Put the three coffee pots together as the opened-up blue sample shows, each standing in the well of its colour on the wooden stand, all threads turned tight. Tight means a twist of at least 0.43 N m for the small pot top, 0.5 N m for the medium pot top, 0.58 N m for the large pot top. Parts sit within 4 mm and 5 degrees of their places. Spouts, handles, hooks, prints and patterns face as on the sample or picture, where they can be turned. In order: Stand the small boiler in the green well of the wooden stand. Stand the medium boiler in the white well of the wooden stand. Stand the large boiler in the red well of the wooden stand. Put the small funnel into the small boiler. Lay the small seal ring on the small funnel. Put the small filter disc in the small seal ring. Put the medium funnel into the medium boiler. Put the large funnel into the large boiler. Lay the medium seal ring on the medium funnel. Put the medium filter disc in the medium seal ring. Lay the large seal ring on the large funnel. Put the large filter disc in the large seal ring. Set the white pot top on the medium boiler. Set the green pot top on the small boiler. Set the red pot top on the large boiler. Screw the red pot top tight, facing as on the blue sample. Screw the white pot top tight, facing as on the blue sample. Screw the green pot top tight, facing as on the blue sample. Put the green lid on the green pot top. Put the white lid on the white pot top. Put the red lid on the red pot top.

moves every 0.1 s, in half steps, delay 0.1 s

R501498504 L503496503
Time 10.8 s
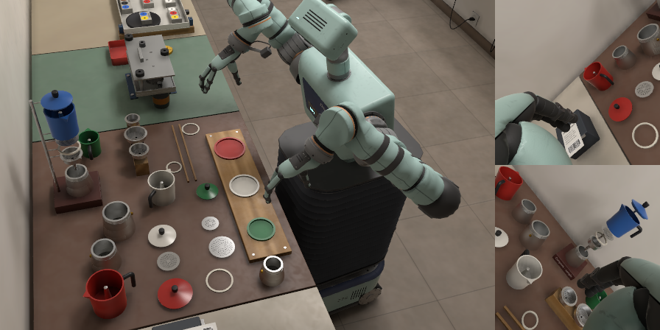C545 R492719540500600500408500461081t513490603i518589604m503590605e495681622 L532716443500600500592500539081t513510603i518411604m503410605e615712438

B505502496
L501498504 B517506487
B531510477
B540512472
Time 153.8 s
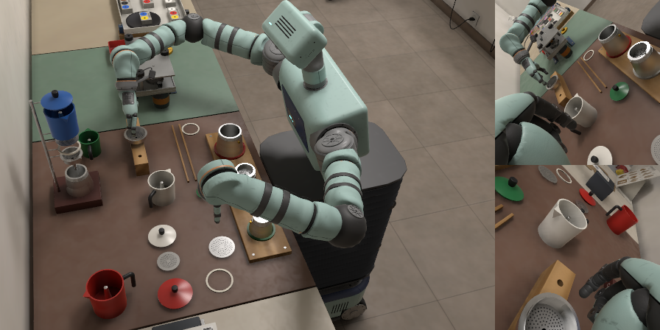C545 R425772555500600500511500401042t513502598i512576600m505536562e466729633 L490733445500600500536500407052t513505604i512416605m505463562e562718421

R503522501
R503512501
R503506501
hold
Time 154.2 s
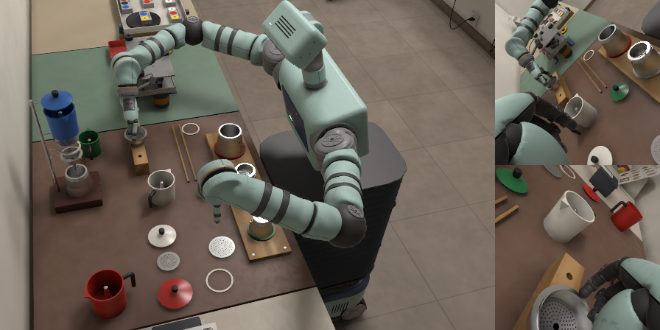C545 R425777555500600500511500401042t513502598i512576600m505536562e466732634 L490733445500600500536500407052t513505604i512416605m505463562e562718421

hold
Rt500503497
Rt500505494
hold
Rt500502499i501498500
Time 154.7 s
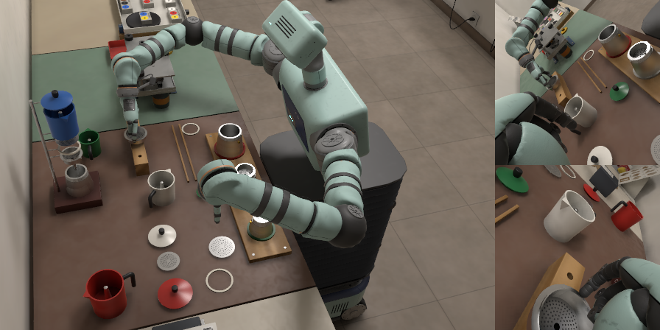C545 R425777554500600500511500401040t513504596i512577600m505536562e466732633 L490733445500600500536500407052t513505604i512416605m505463562e562718421

R503498501t500504503i501492500m500500499
Rt500509502i501486498m500500497
Rt500512500i501485497
Rm500500497
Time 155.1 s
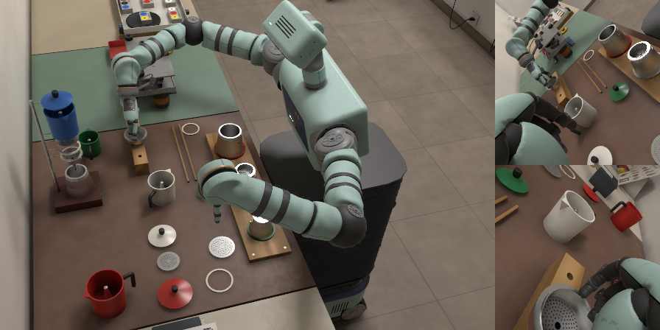C545 R425777554500600500511500401038t513505596i513575599m505536561e466732634 L490733445500600500536500407052t513505604i512416605m505463562e562718421

Rt501513498m500500497
Ri501487499
Rm500500497
R503496503
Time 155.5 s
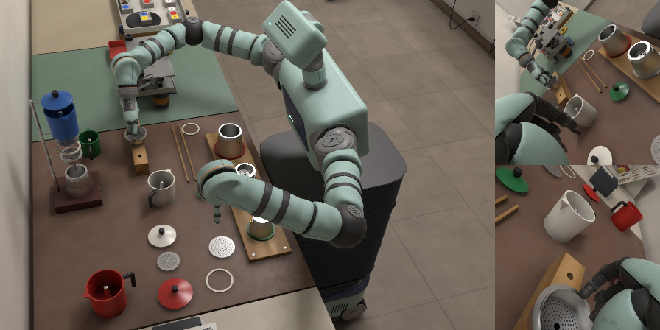C545 R425777554500600500511500401036t513507596i512574598m505537557e466732634 L490733445500600500536500407052t513505604i512416605m505463562e562718421

R501492504t500510500i501488499m500500497
R501488502
R503482501t500510499i501487498
R503470501m500501499
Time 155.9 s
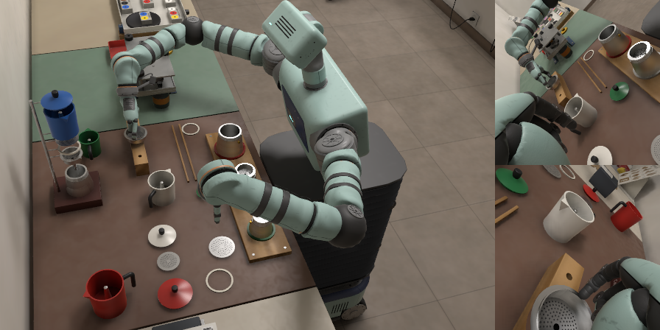C545 R425776555500600500511500401036t513507596i512573599m505537554e466732634 L490733445500600500536500407052t513505604i512416605m505463562e562718421

R503454501 L503498503
R503438501
R506426500500498500500
R527428503500486500500
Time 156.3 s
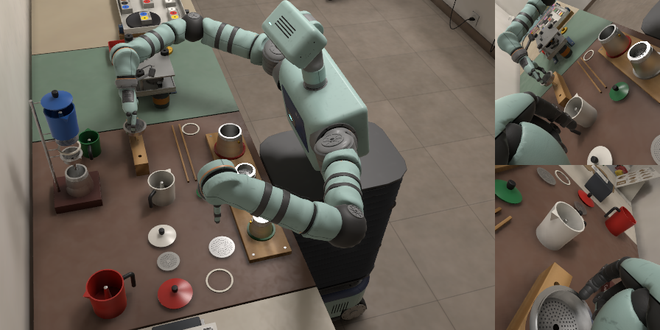C545 R425767555500600500511500401036t513507596i512573598m505537553e466727633 L490733445500600500536500407052t513505604i512416605m505463562e563718421

R551436504500472500500
R575456506500466500500
R594474505500466500500e512484521
R603484506500466500500e513486523
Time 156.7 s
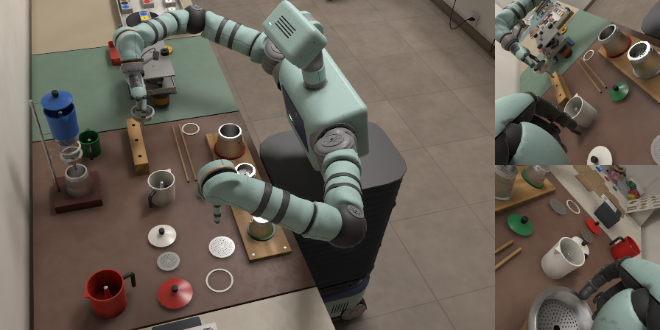C545 R435754555500600500528500404036t513507596i512573598m505537553e468721635 L490733445500600500536500407052t513505604i512416605m505463562e563718421

R603486506499464498500
R602488504499464498500
R602488504499466498500
R605488505501466497500
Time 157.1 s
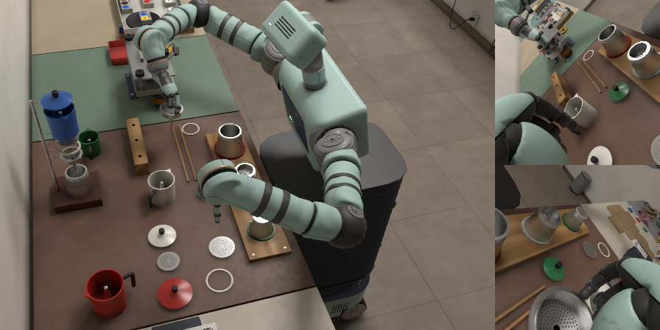C545 R457751555499600500552500415036t513507596i512573598m505537553e471719640 L490733445500600500536500407052t513505604i512416605m505463562e562718421

R605486505501466497500
R603486506499464498500
R601488506499464498500
R592490505499466498500
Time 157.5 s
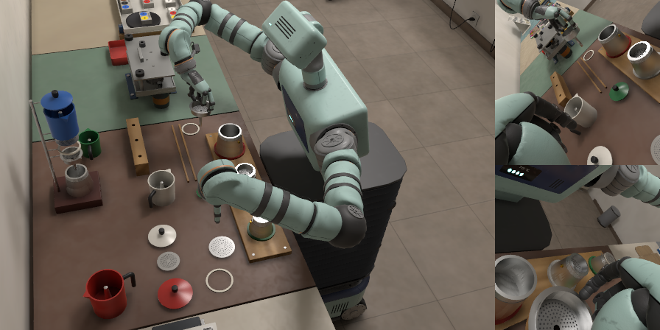C545 R479748556499600500572501431036t513507596i512573598m505537553e472717640 L490733445500600500536500407052t513505604i512416605m505463562e562718421

R581496503499466498500
R561506502501464497500
R540514504501468497500
R520510503499480498500
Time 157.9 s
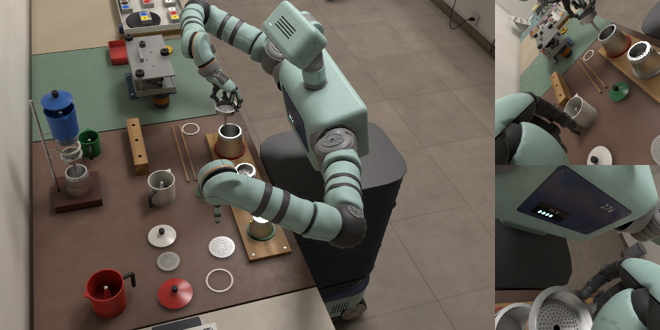C545 R496748556500600500588501452036t513507596i512573598m505537553e469717636 L490733445500600500536500407052t513505604i512416605m505463562e562718421

hold
R503498503
hold
hold
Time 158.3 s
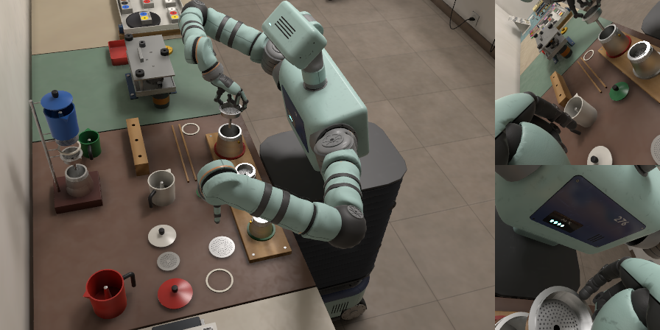C545 R499750556500600500592500460036t513507596i512573598m505537553e468718634 L490733445500600500536500407052t513505604i512416605m505463562e562718421

hold
R501498502
R501500502
hold
hold
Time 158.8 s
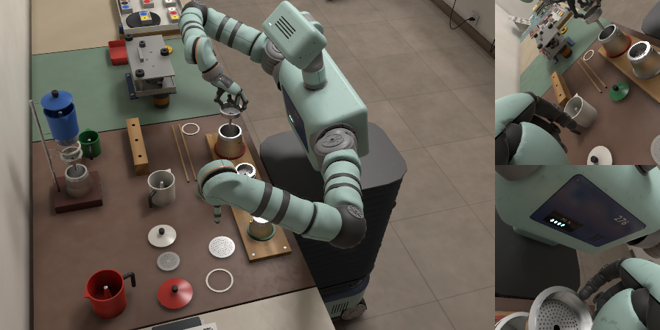C545 R499750556500600500592500460036t513507596i512573598m505537553e468718634 L490733445500600500536500407052t513505604i512416605m505463562e562718421

hold
R503516501504500505500
R504538499508500510500
R504548499511500511500
R504552500511500511500
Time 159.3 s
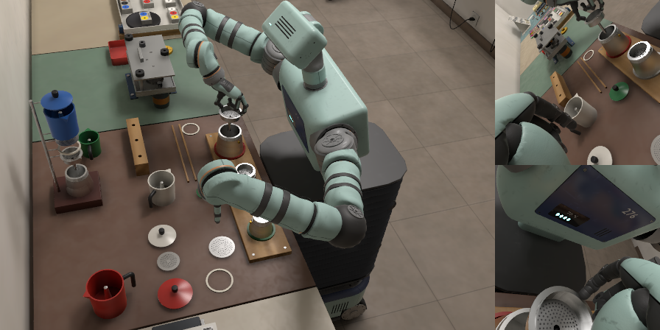C545 R499755556497600503592504460036t513507596i512573598m505537553e468719632 L490733445500600500536500407052t513505604i512416605m505463562e562718421

R504546500511500511500
R502534499508498510500e494498479
R503522501505498507500
R503514503
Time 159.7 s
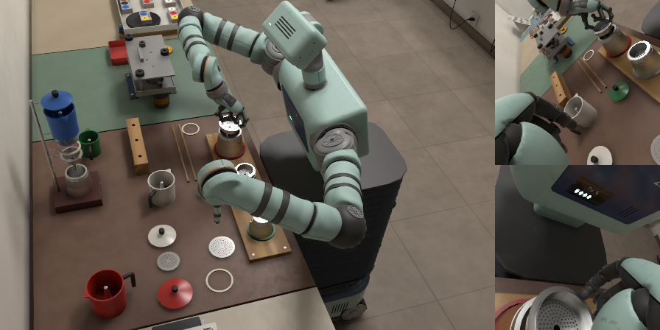C545 R499765556489599511591514461036t513507596i512573598m505537553e466720628 L490733445500600500536500407052t513505604i512416605m505463562e562718421

R503508501
R503502501
R504500500499502498500
R504498500499502496500
